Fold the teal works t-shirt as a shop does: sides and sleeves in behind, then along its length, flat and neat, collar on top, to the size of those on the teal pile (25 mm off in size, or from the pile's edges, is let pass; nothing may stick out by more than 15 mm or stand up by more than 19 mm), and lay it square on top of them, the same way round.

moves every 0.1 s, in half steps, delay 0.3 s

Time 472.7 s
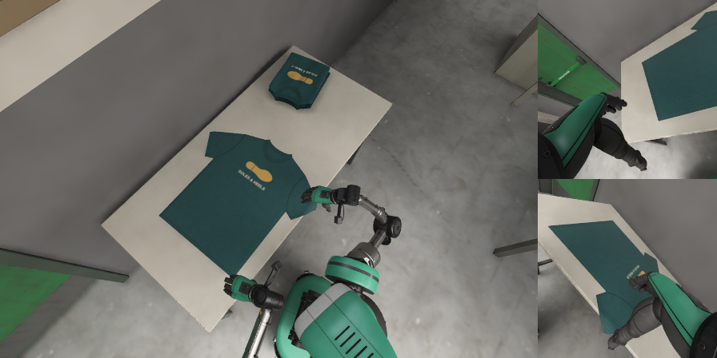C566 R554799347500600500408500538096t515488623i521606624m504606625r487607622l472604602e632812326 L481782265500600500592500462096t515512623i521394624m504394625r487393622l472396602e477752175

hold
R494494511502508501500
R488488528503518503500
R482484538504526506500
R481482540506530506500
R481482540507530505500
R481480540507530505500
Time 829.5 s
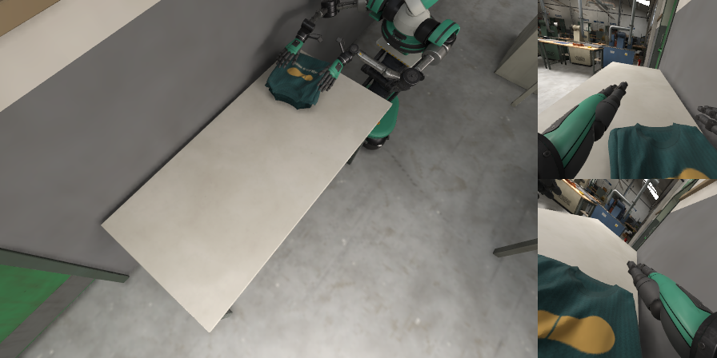C566 R535823567477593472442464427029t555604574i527643597m504653602r483645598l460623585e599810671 L571813536423564506520515597029t555396574i527356597m504347602r482355598l460377585e689804521

R515530512496494505500 L500512494512490526500
R515530512495496502500 L500514494513490524500
R513530511495496502500 L502516494511490523500
R511532510495496502500 L503516497510492520500
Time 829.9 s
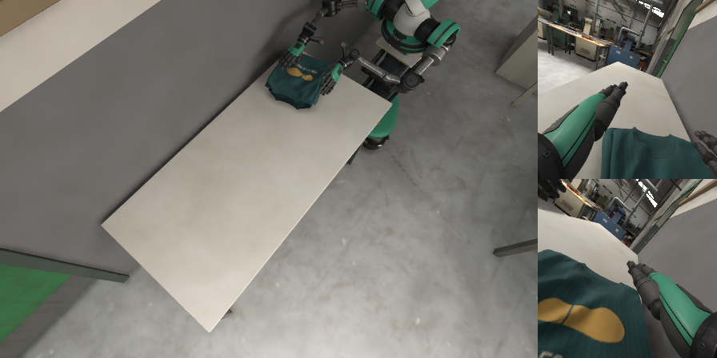C566 R539829568475591468445460427029t555604574i527643597m504653602r483645598l460623585e601812677 L572814534412548504509509599029t555396574i527356597m504347602r482355598l460377585e692811522

R511532510495496502500 L501520498507492517500
R511532510495496502500 L501520496505494517500
R510532508497496503500e508498518 L501524498503494516500
R508530507497496503500 L503526499505494517500
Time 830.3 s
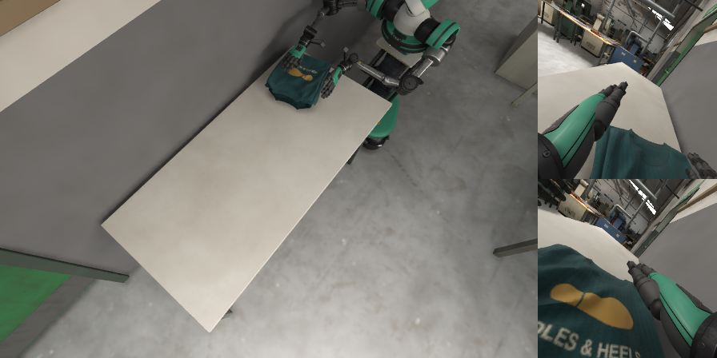C566 R541836570474590464448456427029t555604574i527643597m504653602r483645598l460623585e604813682 L572817533406533501502503600029t555396574i527356597m504347602r482355598l460377585e693817524

R506530506 L500526500505496517500
R507532505 L501530498503496514500e506532519
R505532504500498500500 L500528500503496514500e506534524
R505530504 L502528501503496514500e506532525
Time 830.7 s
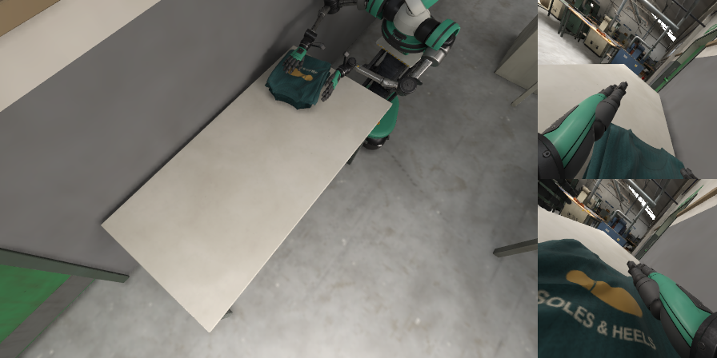C566 R543843572473588460451452427029t555604574i527643597m504653602r483645598l460623585e605813685 L571823532402521497497499600029t555396574i527356597m504347602r482355598l460377585e694822526

R503530503 L499528502e504530525
R503528503497500501500 L494530504501498503500
R503528503 L489530507
R503524503 L487530508
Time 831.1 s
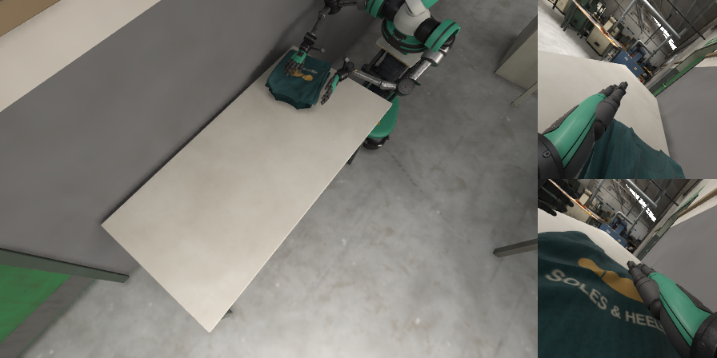C566 R544849573474588460452452426029t555604574i527643597m504653602r483645598l460623585e606815686 L571828532401512495495497600029t555396574i527356597m504347602r482355598l460377585e696829531

R502516501500498500500 L491520507e495512519
L497508501
R500498500
hold
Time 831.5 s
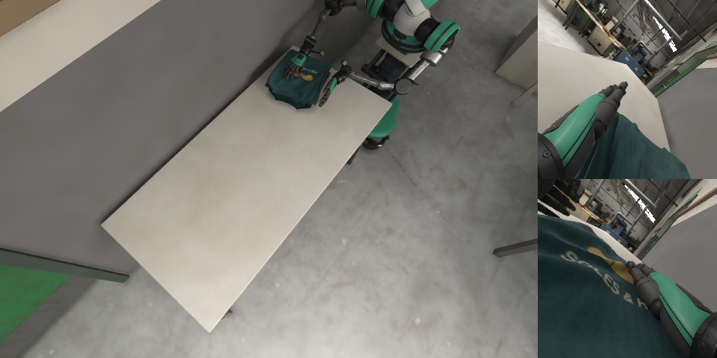C566 R544855574473587459452451427029t555604574i527643597m504653602r483645598l460623585e607817686 L569835533401512495494497600029t555396574i527356597m504347602r482355598l460377585e694831535

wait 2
R500502500
R500506500
R502508501
R502506501
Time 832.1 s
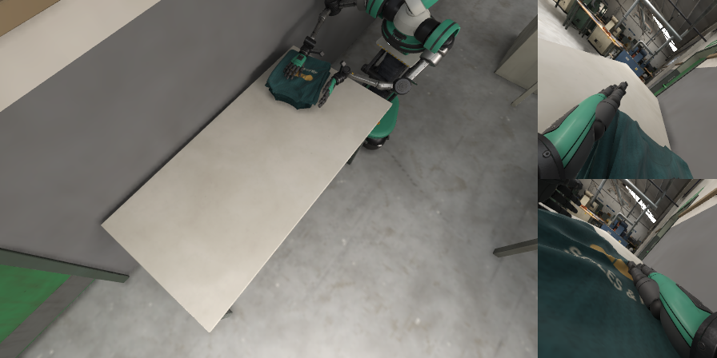C566 R544855573474587459453451426029t555604574i527643597m504653602r483645598l460623585e607817686 L569835533401512495494497600029t555396574i527356597m504347602r482355598l460377585e694831535

R500504500
R500504500
R500504500
R500504500
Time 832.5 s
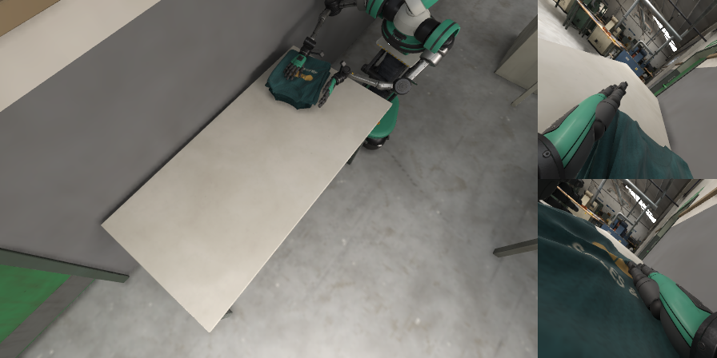C566 R544856574474587459453451426029t555604574i527644596m504653602r483645598l460623585e607817686 L569835533401512495494497600029t555396574i527356597m504347602r482355598l460377585e694831535

hold
R500504500i500499501
Rt501500501
R500504500
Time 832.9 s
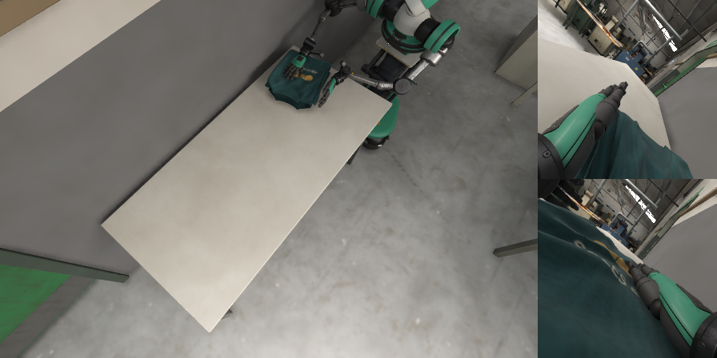C566 R544857574474587459453451426029t555604574i527644596m504653602r483645597l460623585e607817686 L569835533401512495494497600029t555396574i527356597m504347602r482355598l460377585e694831535

R500504500
Rt500500501
R500504500
hold
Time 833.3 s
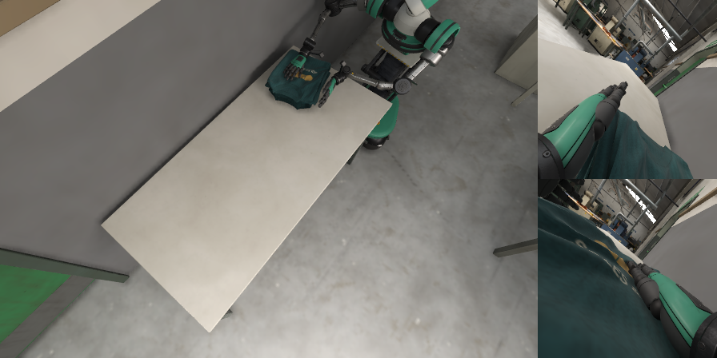C566 R544858574474587459453451427030t557604575i527644596m504653602r483645597l460623585e608818685 L569835533401512495494497600029t555396574i527356597m504347602r482355598l460377585e694831535

Rt499500500
Ri500499502
hold
R500506500
hold
Rr499499500
Ri500499501
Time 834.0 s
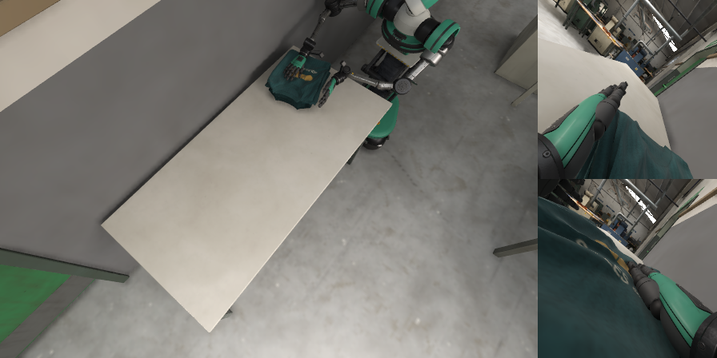C566 R544858574474587459453451427030t555604574i527644597m504653602r483645597l460623585e608818685 L569835533401512495494497600029t555396574i527356597m504347602r482355598l460377585e694831535

hold
Ri500499500
Rr500500501
R502506501
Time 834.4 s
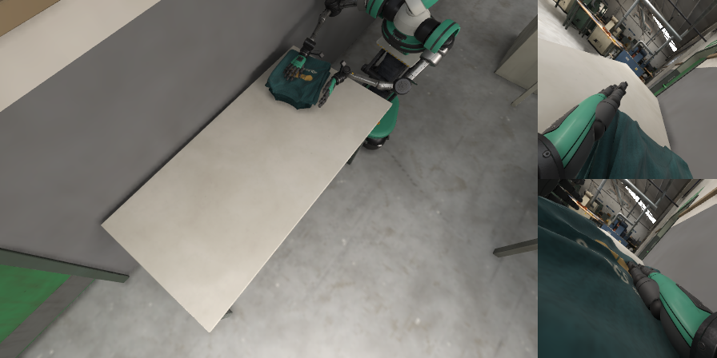C566 R544858573474587459453451427030t555604574i527644597m504653602r482645597l460623585e608818685 L569835533401512495494497600029t555396574i527356597m504347602r482355598l460377585e694831535

Rm501500500
R500506500
hold
hold
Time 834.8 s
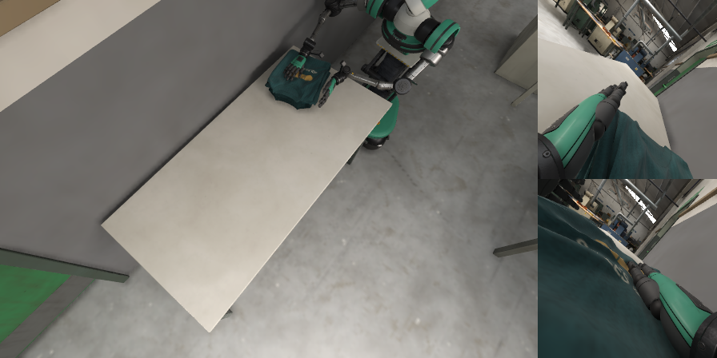C566 R544858574474587459453451427030t555604574i527644596m504653602r482645597l460623585e608818685 L569835533401512495494497600029t555396574i527356597m504347602r482355598l460377585e694831535

Ri500498502r501499501
Rl500499501
Rt501500500
hold
Rt499500500
Ri500499502
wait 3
Rt499500500
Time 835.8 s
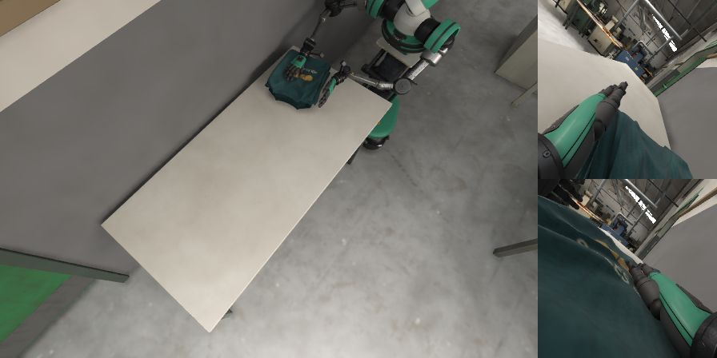C566 R544858573474587459453451427029t555604574i527644596m505653602r482645598l460623585e608818685 L569835533401512495494497600029t555396574i527356597m504347602r482355598l460377585e694831535

Rt498501500 L497500501
Rt498501500 L494500504
Rt497501500 L490500505
Rt498500500l500501500 L488500504
L488500504
L489500507
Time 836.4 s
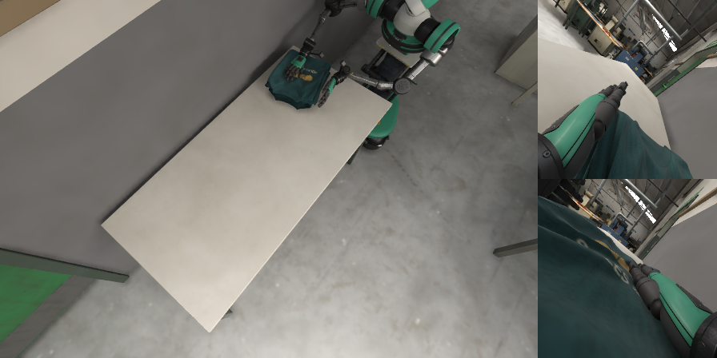C566 R544858574474587459453451427029t553605574i527644597m505653602r483645598l460623585e608818685 L568835534401512495494497600029t555396574i527356597m504347602r482355598l460377585e693831536

L489500507
Rr499500500 L490500505
Rl500500499 L490500505
Rt500500501 L490498505
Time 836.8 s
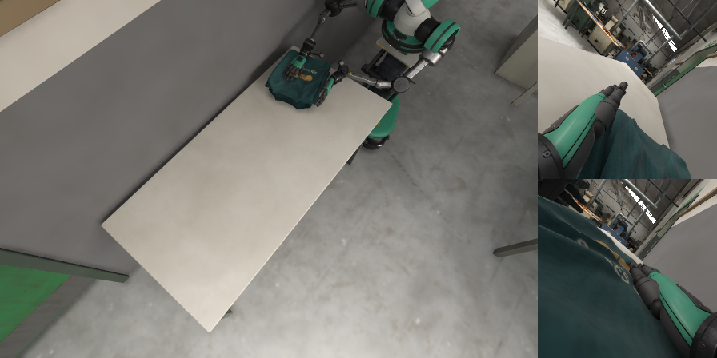C566 R544858573474587459453451427029t551605574i527643597m505653602r483645598l460623585e608818685 L566835535401512495494497600029t555396574i527356597m504347602r482355598l460377585e691830538

Rr500500501l500499500 L490500505
L490498505
L490498505
Rr500501499 L490496505
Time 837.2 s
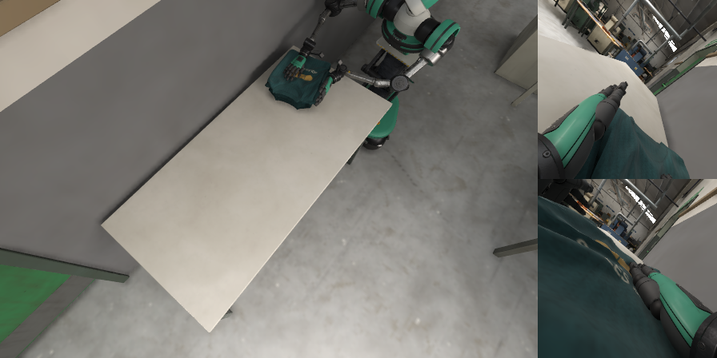C566 R544858573474587459453451427029t552605574i527644597m505653602r482645597l460623584e608818685 L564835536401512494494497600029t555396574i527356597m504347602r482355598l460377585e689830540

R500508500l500500501 L490496505
L490494505
R500506500r501501499 L490494505
L490494505
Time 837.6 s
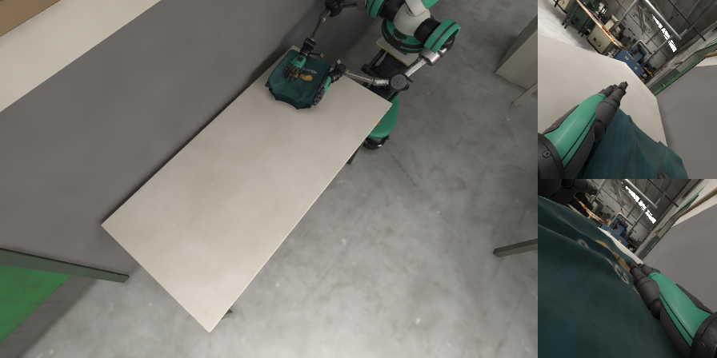C566 R544858573474587459453451427029t552605574i527644597m505653602r482646597l460623585e608818685 L562834537401512495494497600029t555396574i527356597m504347602r482355598l460377585e687829542

R500508500 L490494503e490488503
Rm499500500 L492494504e491488501
L492494505
L492496505500500500500
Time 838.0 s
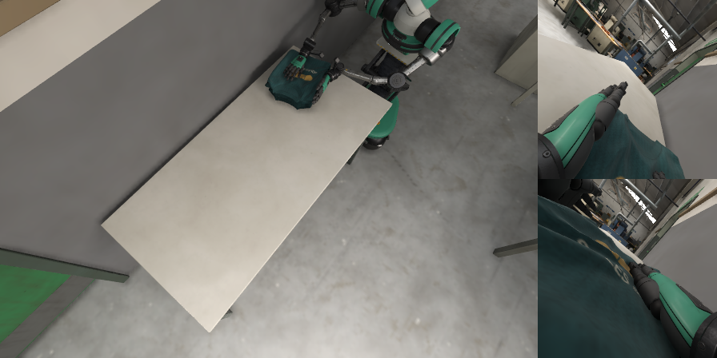C566 R544858573474587459453451427029t552605574i527644597m505653602r483647595l460623585e608818685 L560833538401512495494497600029t555396574i527356597m504347602r482355598l460377585e686827543

R500506500 L490492503
Ri500498502m500500501 L490492503
R500508500 L490492505
L490494505
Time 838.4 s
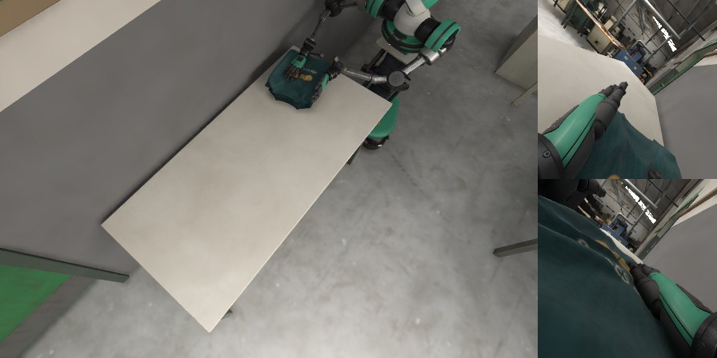C566 R544858573474587459453451427029t552605574i527644597m504653602r483647595l460623585e608818685 L558832539401512494494497600029t555396574i527356597m504347602r482355598l460377585e684826544

Rm500500499 L490494505
Rm500501498 L490494505
R500506500m500500499 L490494505l500501502
Rm500499501 L492496505
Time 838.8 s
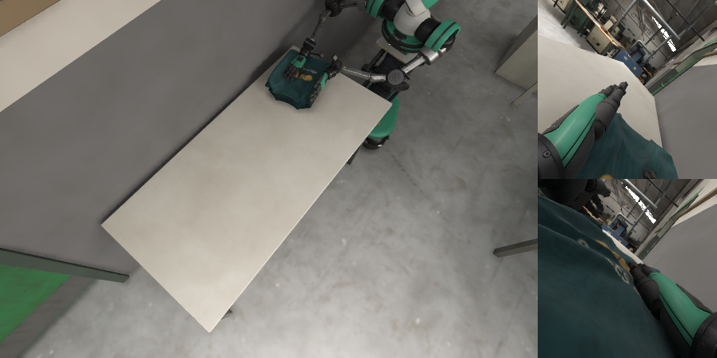C566 R544858573474587459453451427029t552605574i527643597m504654602r483647595l460623585e608818685 L556830539401512494494497600029t555396574i527356597m504347602r482355598l460377584e682824546

R500508500 L495498502l500500501
Rt500500499
hold
hold
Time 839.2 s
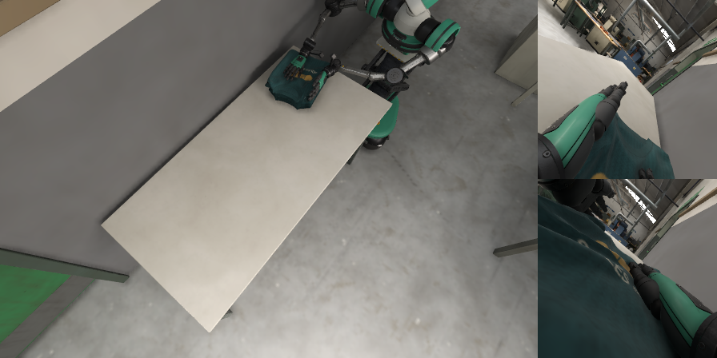C566 R544858573474587459453451427029t552605574i527643597m504654601r483647595l460623585e608818685 L554829541401512495494497600029t555396574i527356597m504347602r482355598l460377586e681823547

Rt499501500
Rt498501501
Rt499500501i500499502
Rt500499501
Rl499499500 L498500499
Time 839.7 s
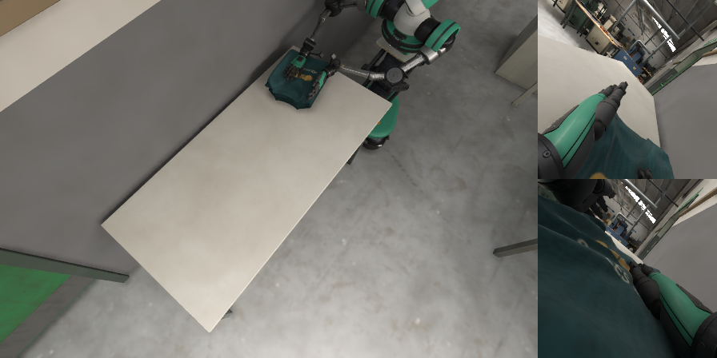C566 R544858573474587459453451427028t552605573i527643597m504654601r483647595l460623585e608818685 L554829541401512495494497600029t555396574i527356597m504347602r482355598l460377586e681823547

R500506500i501499501m501500501
Ri501500499
R500508500t499500500i501500500m500499501
Ri500498501
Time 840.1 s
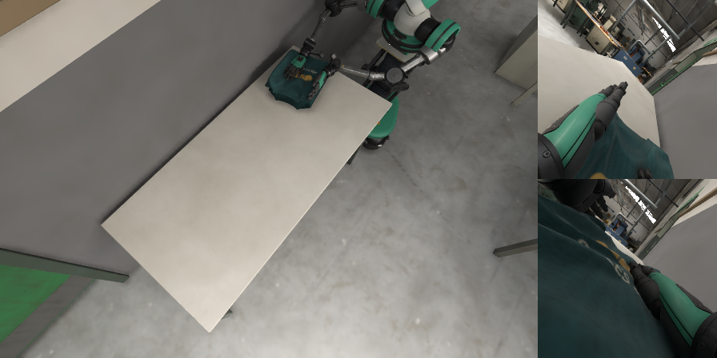C566 R544858573474587459453451427029t551605574i527644597m504654601r483647595l460622585e608818685 L554829541401512494494497600029t555396574i527356597m504347602r482355598l460377586e681823547

Rr499500500
Rt499500500i500497502l501500501
hold
hold
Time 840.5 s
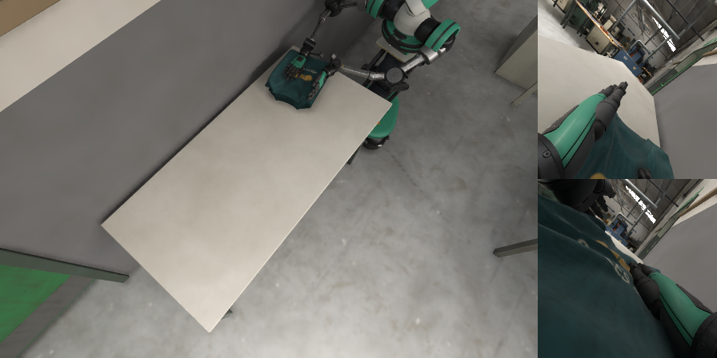C566 R544858573474587459453451427028t550605574i527644596m505653602r483647595l459622585e608818685 L554829541401512494494497600029t555396574i527356597m504347602r482355598l460377586e681823547

Ri500498503
hold
hold
hold
hold
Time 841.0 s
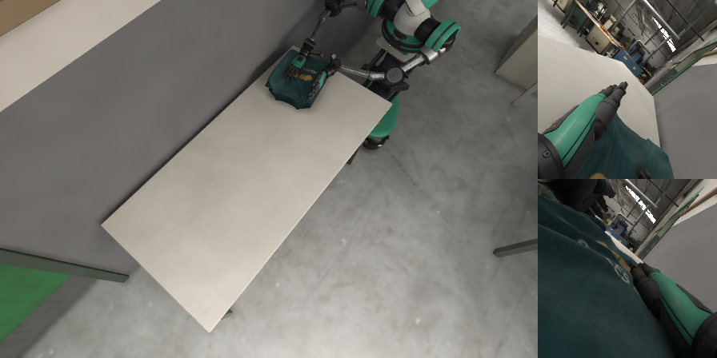C566 R544858573474587459453451427028t549605574i527643596m504653602r482647595l460623585e608818685 L554829541401512495494497600029t555396574i527356597m504347602r482355598l460377586e681823547

Ri500499502
hold
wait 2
Ri500499501 L511498493e507498481
L521496488e515500465
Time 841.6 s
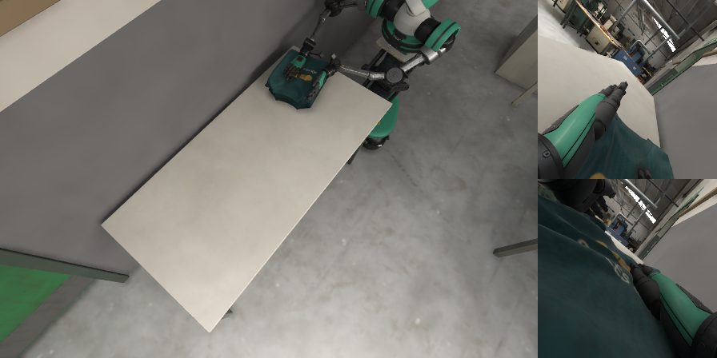C566 R544858573474587459453451427028t549605574i527644597m504653602r482647595l460623585e608818685 L554829541401512495494497600029t555396574i527356597m504347602r482355598l460377586e681823547

L528496482e521502459
Ri500498501 L530498481498500499500
L532498482
L534500482499500497500e535528479
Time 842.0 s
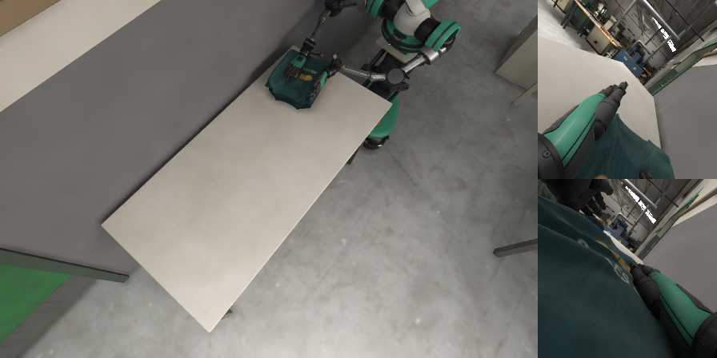C566 R544858573474587459453451427028t549605574i527644597m504653602r482647595l460623585e608818685 L557828539401512494494497600029t555396574i527356597m504347602r482355598l460377586e683823542

Rm499500500 L535500481497500497500
Ri499498502 L533502480497502497500
Rl499500500 L530502483499502497500
L529504485499500497500
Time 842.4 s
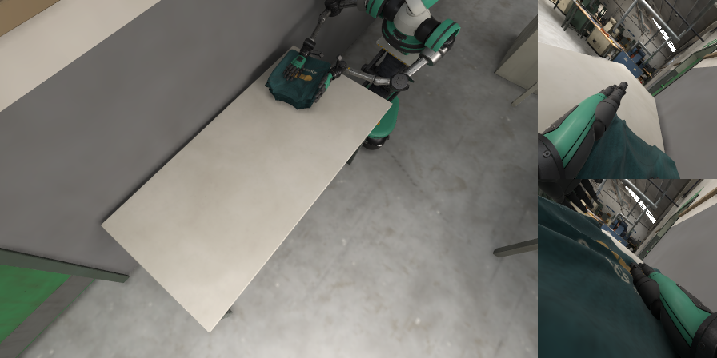C566 R544858573474587459453451427028t549605574i527643596m504653602r482647595l460623585e608818685 L564828535401513494494498600029t555396574i527356597m504347602r482355598l460377586e690828536

L526504488499500497500
Ri500499503l500499500 L521506488499500497500
hold
Rm500499500
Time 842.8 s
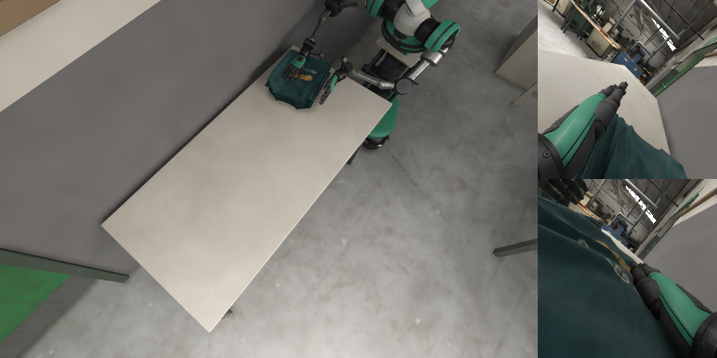C566 R544858573474587459453451427028t549605574i526643596m504654602r482647595l460623585e608818685 L571828532401515495494500600029t555396574i527356597m504347602r482355598l460377586e696830532

Ri500499501l501500500
Ri501500500m501500500l501500501
Ri501500499
hold
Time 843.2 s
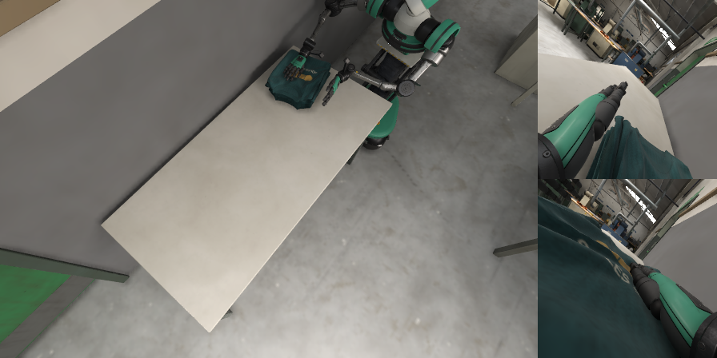C566 R544858573474587459453451427028t549605574i526644597m504653602r482647595l460622585e608818685 L573829531401516495495500600029t555396574i527356597m504347602r482355598l460377586e697830531

Ri500500499
hold
Ri500500498
Ri500500498
Ri500500498
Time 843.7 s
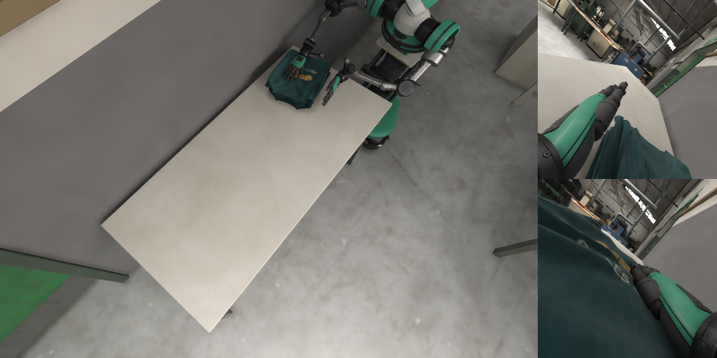C566 R544858574474587458453451427029t549605574i527644596m505654601r482647595l460623585e608818685 L573829531401516495495500600029t555396574i527356597m504347602r482355598l460377586e697830531

Ri500501497
Ri501502495
Ri501503494
Ri501504492
Ri501505491
Ri501504491
Ri501504491
Ri500501496l499500500
Ri499498503m499499501
Ri499495508
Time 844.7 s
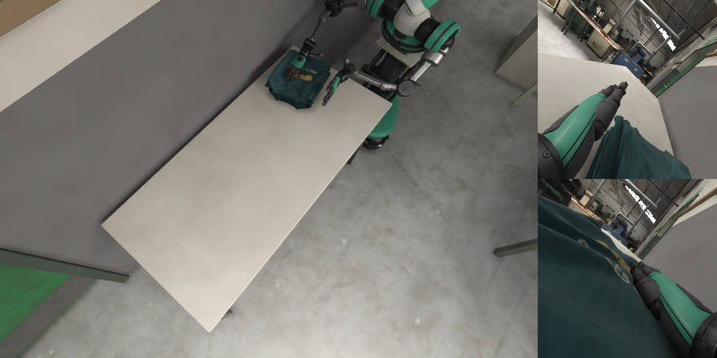C566 R544858574474587459453451427031t549605574i528649588m505654601r482647595l460623585e608818685 L573829531401516495495500600029t555396574i527356597m504347602r482355598l460377586e697830531

Ri499496507
Rt500500501l500499501
Ri500498504
Ri500497504
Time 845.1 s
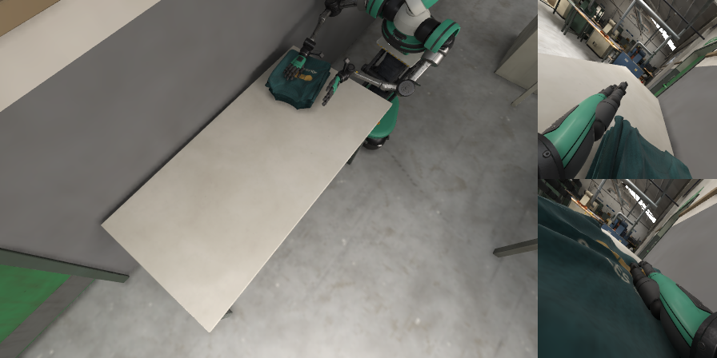C566 R544858574474587459453451426029t549605574i527646593m504653602r482647595l460623585e608818685 L573829531401516495495500600029t555396574i527356597m504347602r482355598l460377586e697830531

Ri500497504m500500501
Rt501500500i500497504l501500500
Rm501499501
Rt501500500i499498503m501499501
